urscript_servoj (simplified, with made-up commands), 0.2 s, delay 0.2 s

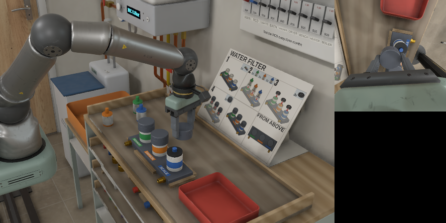R joints 75 43 61 95 -40 67 -109, 483 -299 155, 0 0 -100, -97 -26 0, 57. Torso joints 524. Camera -64 -1145 752, 44 76 -47, 86 -50 0
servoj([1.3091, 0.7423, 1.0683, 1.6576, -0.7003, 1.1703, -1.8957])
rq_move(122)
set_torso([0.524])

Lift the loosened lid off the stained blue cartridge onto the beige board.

servoj([1.0620, 0.8702, 0.9381, 1.4992, -0.7410, 1.1533, -1.5852])
rq_move(145)
